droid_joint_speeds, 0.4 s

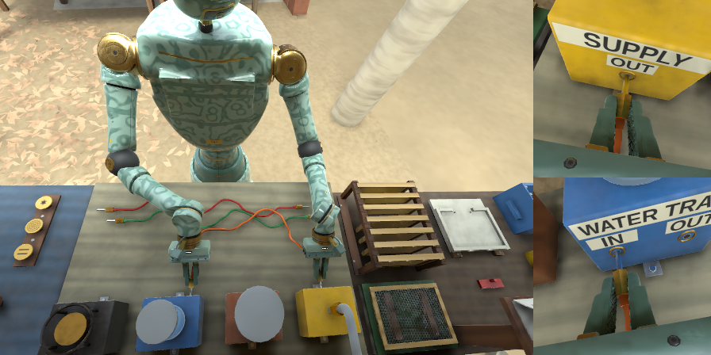R joints 51 10 -58 80 27 -83 -99, 635 -56 858, 73 0 -69, 0 -100 0, 14. L joints 31 23 -7 87 40 -72 -154, 640 343 859, 72 0 -70, 0 -100 -1, 13. Torso joints 321. Base. Camera 764 70 1690, -50 13 -86, 7 99 11

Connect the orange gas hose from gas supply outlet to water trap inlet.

[0.19, -0.13, -0.03, -0.45, 0.03, 0.28, -0.16, 1.00, 0.27, -0.05, -0.10, -0.42, -0.04, 0.17, -0.12, 1.00, 0.000, -0.002, 0.000, 0.001]
